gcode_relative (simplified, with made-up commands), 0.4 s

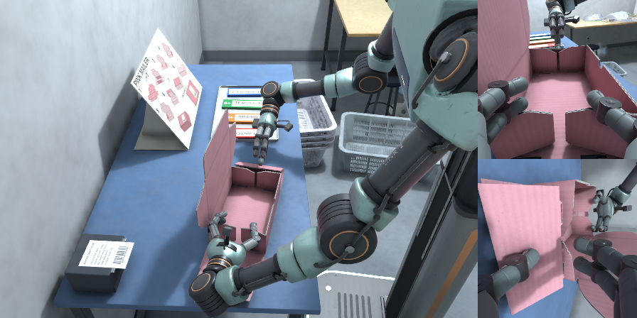R 424 -158 77, 6 92 -39, 3 39 92, 35, tips 0 -28 146, 12 25 146, -12 25 146. L 447 122 86, -7 -98 -17, -99 9 -10, 62, tips 0 40 145, 12 -38 147, -12 -39 146. Base. Camera 312 783 877, 14 -75 -65, -99 -17 -2

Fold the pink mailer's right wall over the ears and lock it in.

T1 G91 G1 X-1.8 Y-45.7 Z5.3 A-4.4 B0.2 C-0.7 S35.3
T1 M100 (thumb) 0.0 1.7 0.3
T2 G91 G1 X1.0 Y11.1 Z-0.5 A0.0 B0.0 C0.0 S63.6
T2 M100 (thumb) 0.0 0.7 1.1
